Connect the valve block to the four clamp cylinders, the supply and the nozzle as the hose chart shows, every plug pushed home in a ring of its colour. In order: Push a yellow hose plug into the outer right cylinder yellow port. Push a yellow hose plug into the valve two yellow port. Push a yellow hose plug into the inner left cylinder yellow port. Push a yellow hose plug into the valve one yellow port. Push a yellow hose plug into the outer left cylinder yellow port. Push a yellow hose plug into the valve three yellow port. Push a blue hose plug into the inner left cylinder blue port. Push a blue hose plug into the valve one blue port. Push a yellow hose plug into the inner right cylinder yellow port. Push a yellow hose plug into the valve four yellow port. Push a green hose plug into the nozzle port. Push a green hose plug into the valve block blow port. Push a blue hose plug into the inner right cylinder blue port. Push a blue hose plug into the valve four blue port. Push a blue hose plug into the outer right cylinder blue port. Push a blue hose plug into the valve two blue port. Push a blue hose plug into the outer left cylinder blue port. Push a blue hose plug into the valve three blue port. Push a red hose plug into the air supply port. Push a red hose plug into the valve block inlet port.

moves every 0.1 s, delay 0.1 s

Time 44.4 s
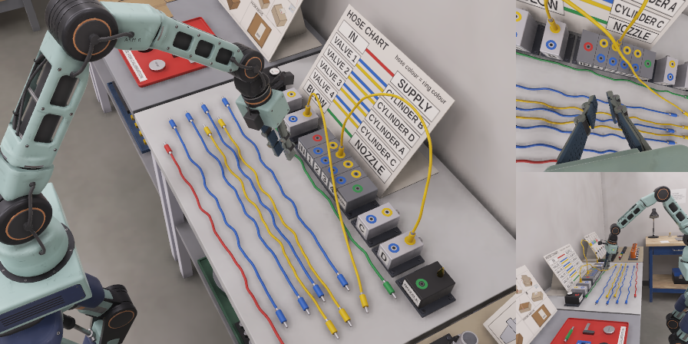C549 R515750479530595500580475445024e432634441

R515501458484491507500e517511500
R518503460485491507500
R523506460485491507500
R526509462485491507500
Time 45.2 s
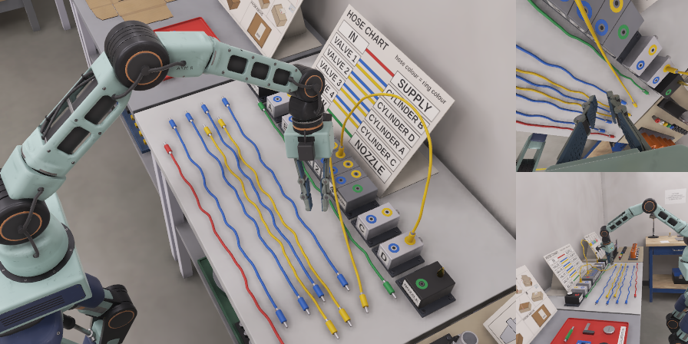C549 R535755442513591460597480486024e454654442

R528511461485490507500
R528511462485490506500
R526511463485491506500
R522514465486491506500
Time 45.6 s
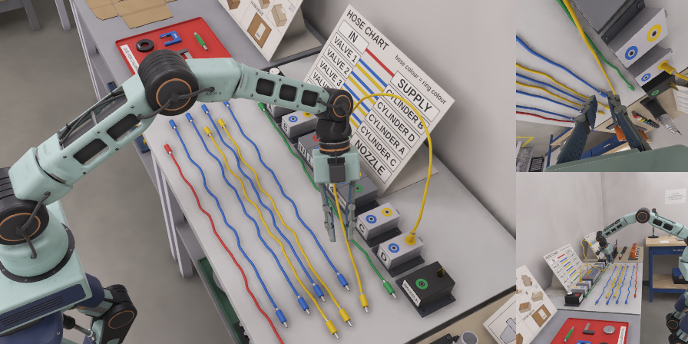C549 R546759427510583445599489502024e462665442

R516517470488492505500
R509515477491494503500
R504512486494496502500
R502507493497497501500
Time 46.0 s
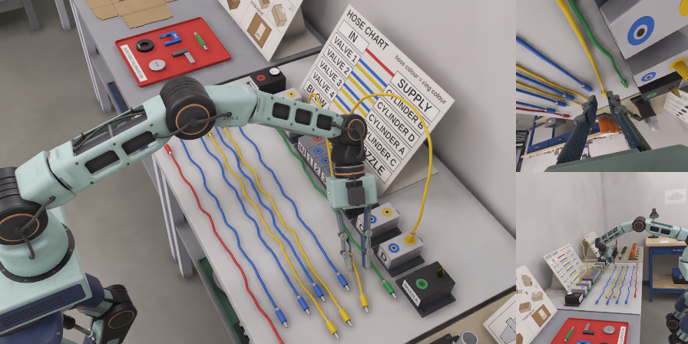C549 R554766413511572431599499515024e469680442

hold
R500501499
R500500500
hold
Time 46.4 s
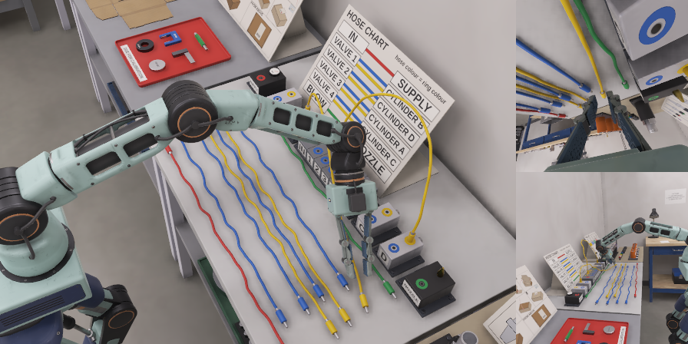C549 R554768412511571430599500516024e469680442

hold
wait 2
R502503489
R504506479499501500500
R504508474
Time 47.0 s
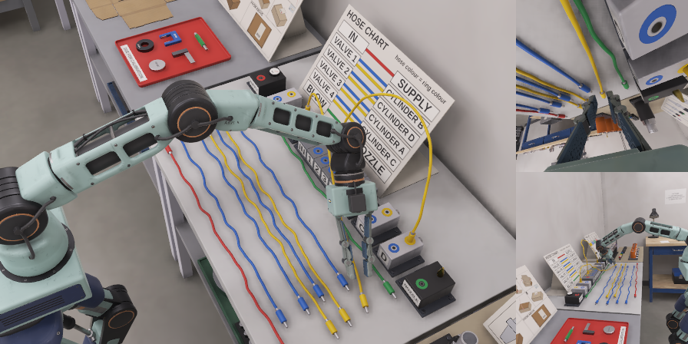C549 R554768411512571431599500517024e469680441

R504509478
R503510486
R501512494
R500510499
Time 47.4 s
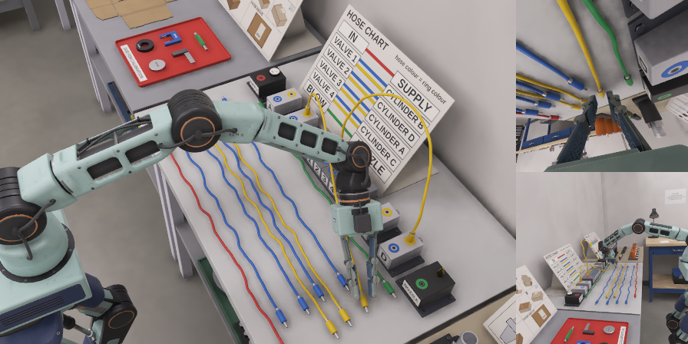C549 R556773401511570430599500516024e472683437

R500506500
R500503500
hold
R500503500500500501476
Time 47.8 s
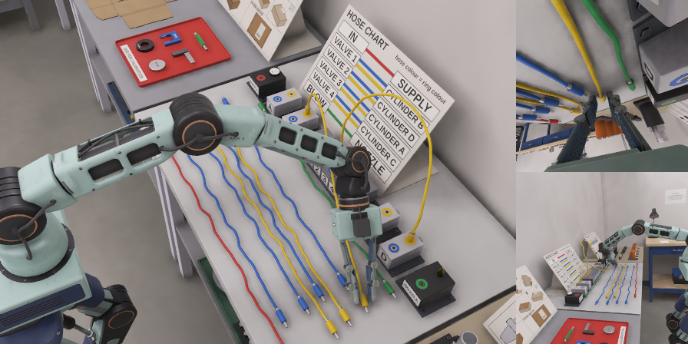C549 R556775401511570430599500516024e472684437

hold
hold
hold
hold
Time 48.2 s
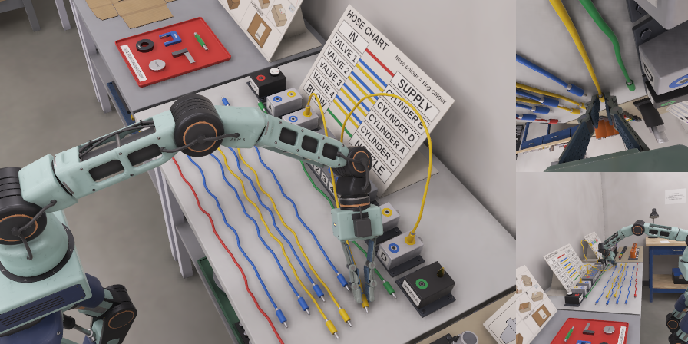C549 R556775401511570429599501516012e472685437

hold
R499489501505503498500
R497477502510506495500
R494470507513508493500
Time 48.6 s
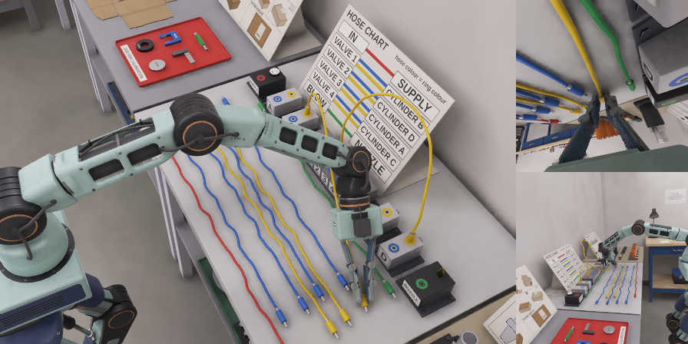C549 R556774401510572431599499514012e472683437

R489474515514510493500
R485479522515510493500
R482484524515510493500
R481486524515510493500
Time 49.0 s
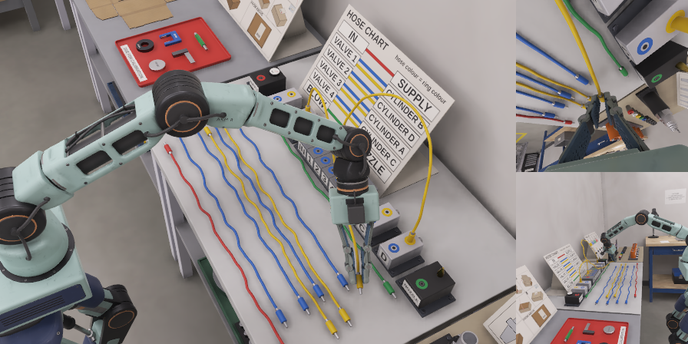C549 R552762407511583446599487499012e466665433

R481487525515509493500
R480487525515509494500
R480487525515510494500
R481487524514510493500
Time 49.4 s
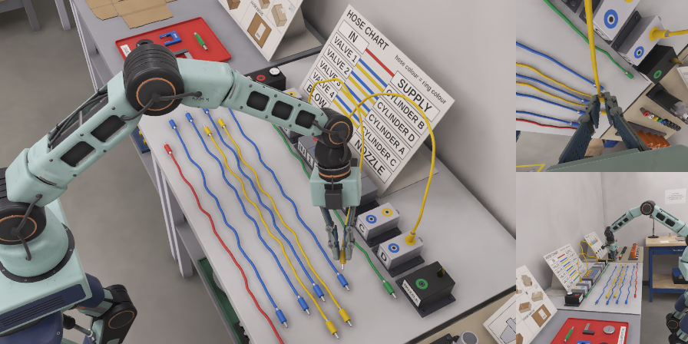C549 R543756418514592464596478481012e457650430

R480487525515509493500
R480487526515509493500
R481489527515510493500
R483492533515509493500
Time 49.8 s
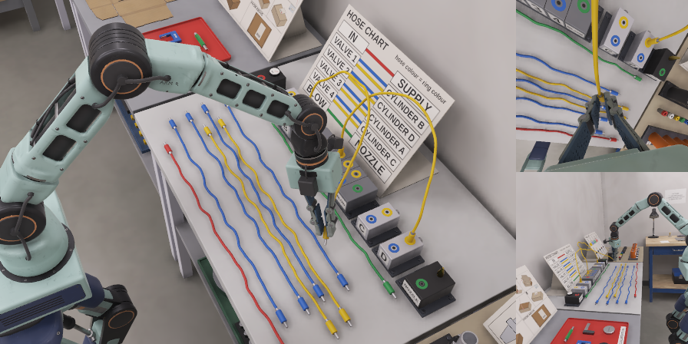C549 R534751429521596482589474462012e446638426

R485495538515509493500
R487498542514509493500
R488499545514509493500
R488500547515509493500
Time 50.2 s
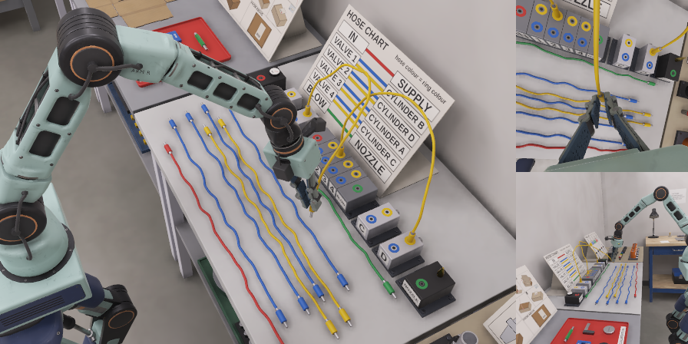C549 R527748445530595499579475444012e437631425

R487500547515509493500
R488501548515509493500
R488501547515509493500
R489502546515509493500
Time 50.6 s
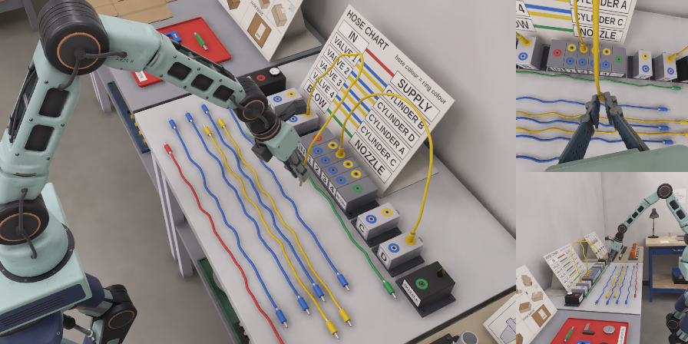C549 R522749465542590515567481428012e431629429

R492502545514509493500
R502503540512508494500
R514504532510506495500
R526506525509505495500
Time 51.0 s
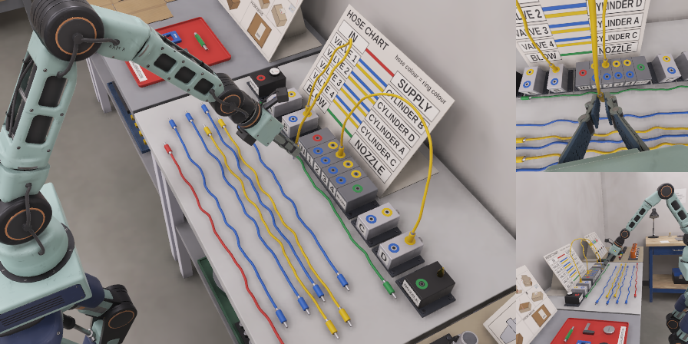C549 R520750486554580526554491416012e428632440

R534507521508504496500
R537507518507504496500
R535506516506504496500
R530507514505503497500
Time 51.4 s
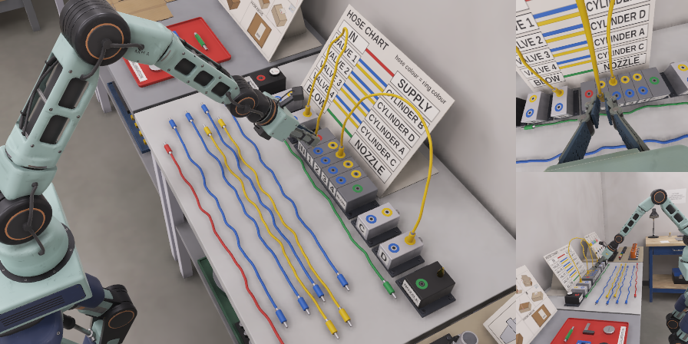C549 R533753494560574530548497412012e436638443

R523507511503501498500
R515505506
R508503503
hold
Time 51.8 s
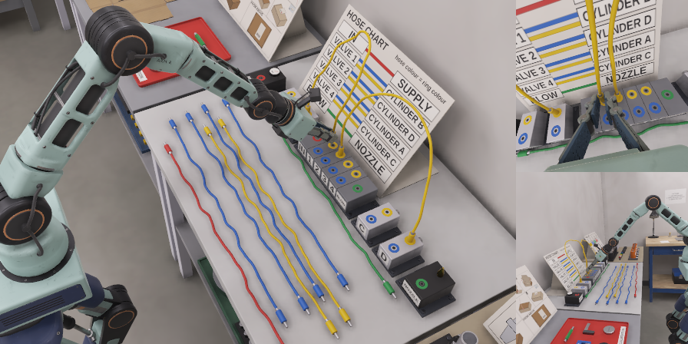C549 R543755499563571532546500411012e443645446

hold
hold
hold
hold
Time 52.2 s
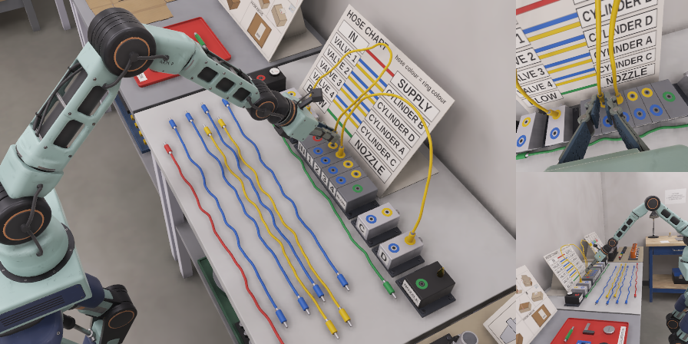C549 R544756500563571532546500411012e444646446

hold
hold
R500503500
R500506500
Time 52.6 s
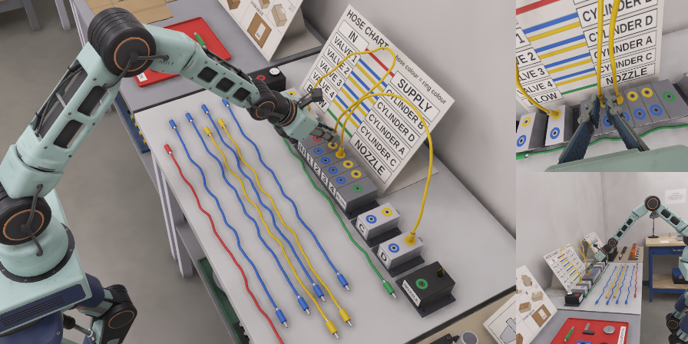C549 R544756500563571532546500411012e444646446

R500506501
R500505500
R499505500
R499506499
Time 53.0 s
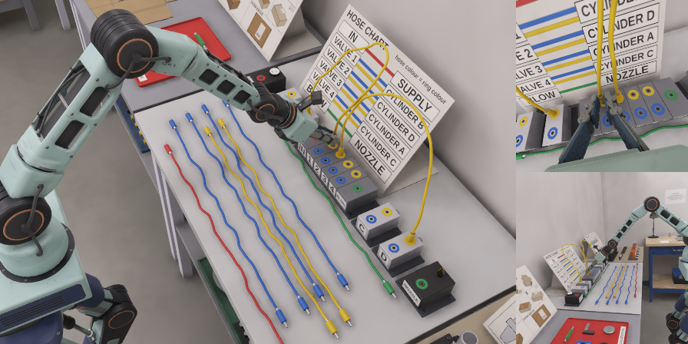C549 R544758500563571532546500411012e445647447

R499507500
R500507500
R500507500
hold
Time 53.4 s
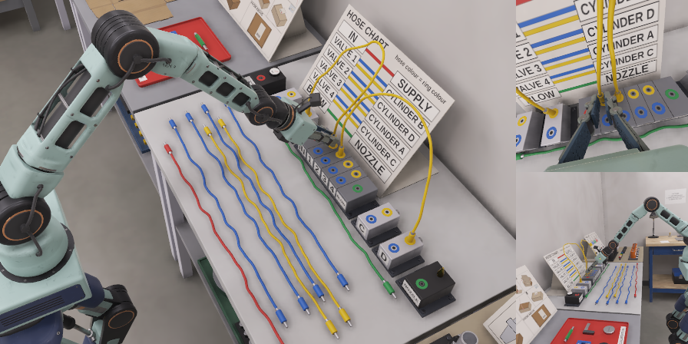C549 R543759500563570533546500411012e445647447

hold
hold
R499509500499500502500
R499513499499500504500
R499516499498500504500
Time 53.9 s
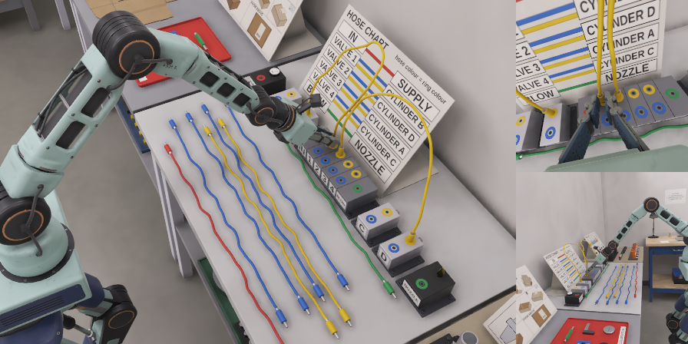C549 R544760500563571533546500411012e445648447

R498517499
R497517499499500502500
R497514499500500501500
R498507499499500501500
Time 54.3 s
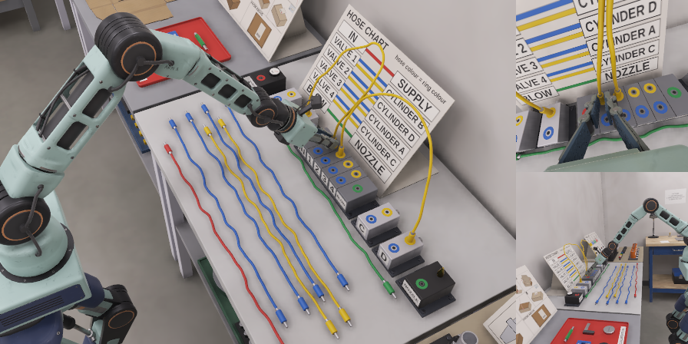C549 R544761500563570533546501411012e446649447

R500502500499500502500
R500499500
R500498500500500500500
hold
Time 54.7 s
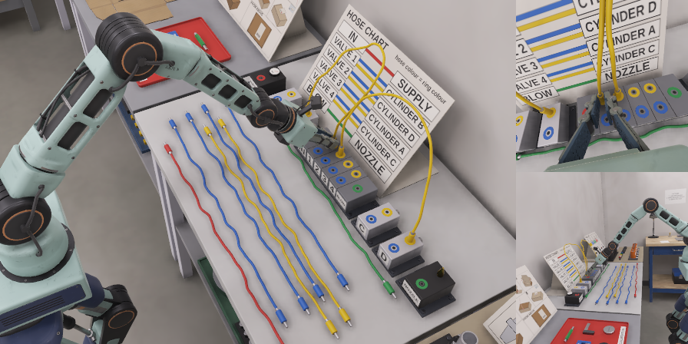C549 R544761500562571533546501411012e446648447

R500498500500500500500
hold
hold
hold
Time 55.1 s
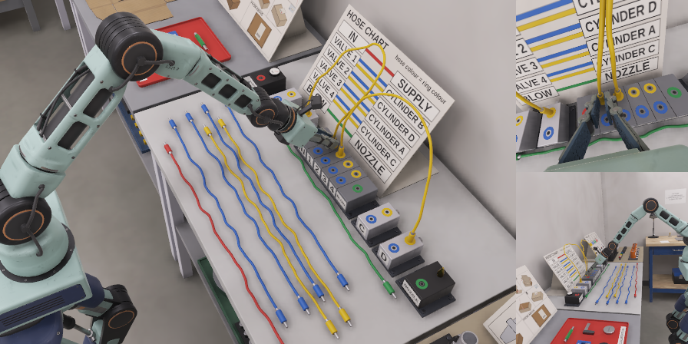C549 R544761500562571532546501411012e446648447

hold
hold
hold
hold
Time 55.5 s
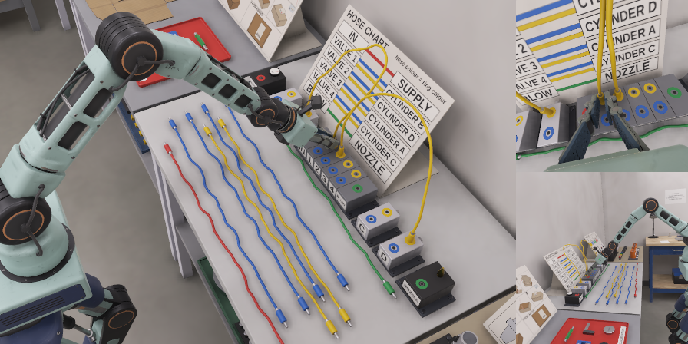C549 R544761500562571532546500411012e446648447

hold
hold
hold
R500498500500500500512
hold
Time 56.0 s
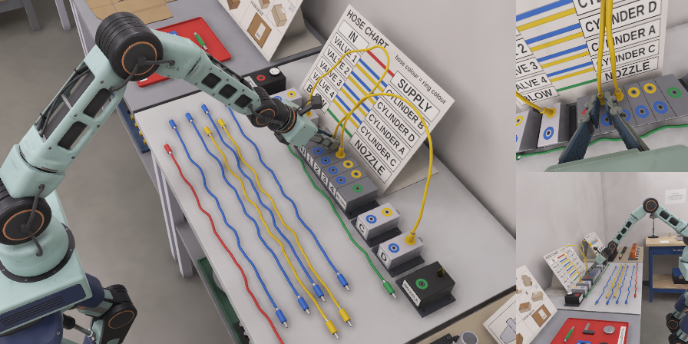C549 R544761500562571532546501411014e446648447

hold
R499502499500500500500
hold
R492498496
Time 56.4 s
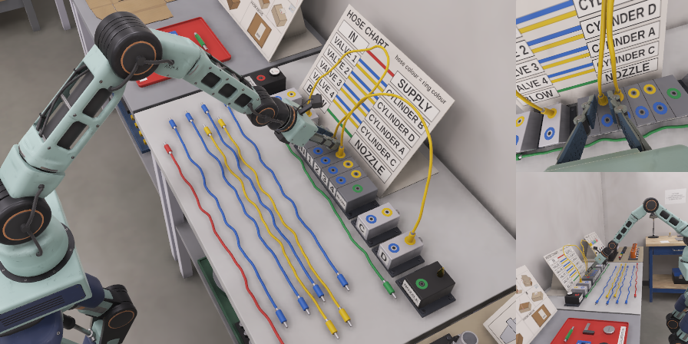C549 R544760500563571533546501411024e446648447

R482494492500501501500
R472489486501503503500
R465487482502505506500
R461487480503507509500
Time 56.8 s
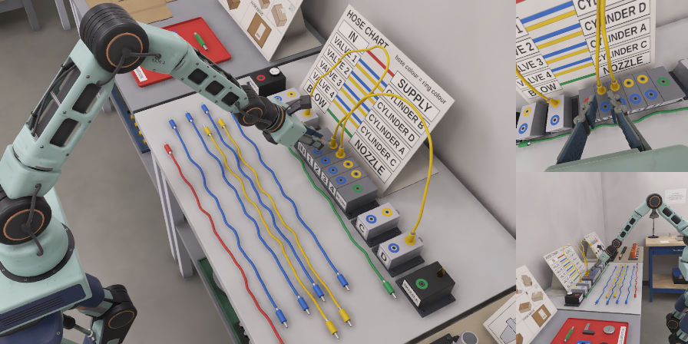C549 R535757495561572532543503410024e441643445

R460488481504508511500
R464490486504509513500
R471493494504509514500
R479496503505510515500
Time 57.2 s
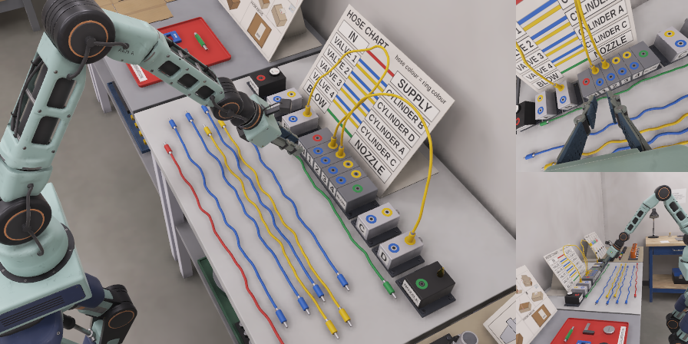C549 R519752488553580529530514406024e430632438

R485498507505511516500
R487498510505511516500
R486499511505511516500
R486500510505511515500e499503508
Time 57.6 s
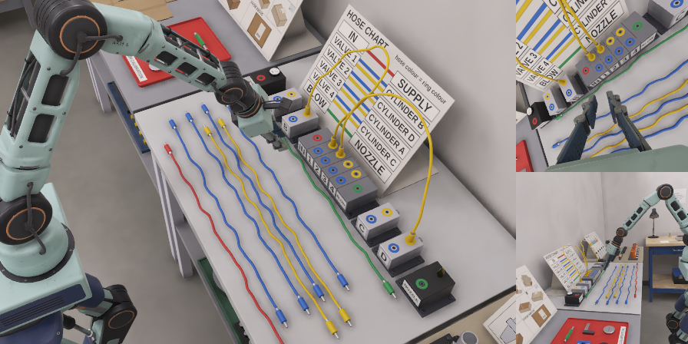C549 R511751492536589528507527404024e427631439

R486500510505511515500
R487499509505511515500
R488499509505511515500
R487500509505511515500
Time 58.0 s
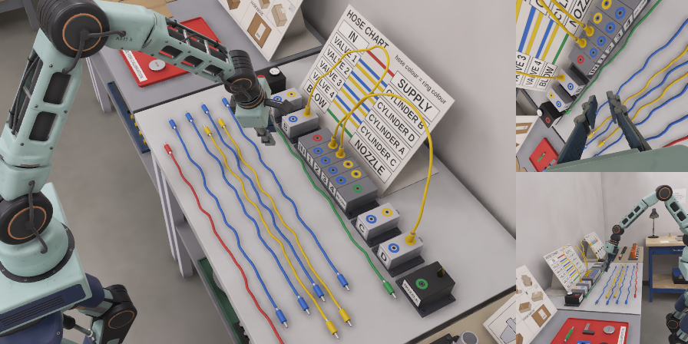C549 R506750495522593529486533406024e428632441

R486501509505511515500
R487502509506511515500
R488504510506511515500
R488506510505511516500
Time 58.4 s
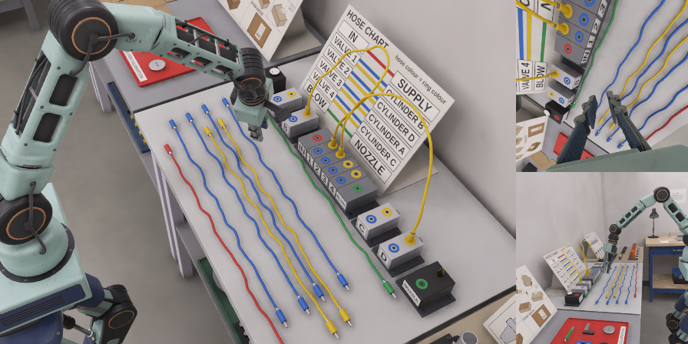C549 R500751499506594534463534413024e431634442

R488507511505511515500
R488509511506511515500
R488509511506511515500
R488510511505511515500
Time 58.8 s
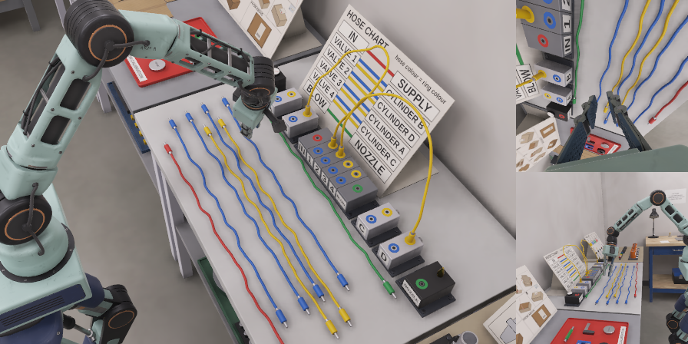C549 R495754504491591541442529424024e436638443

R487510512505511515500
R487510511506511515500
R487509510506511515500
R487510511506511515500
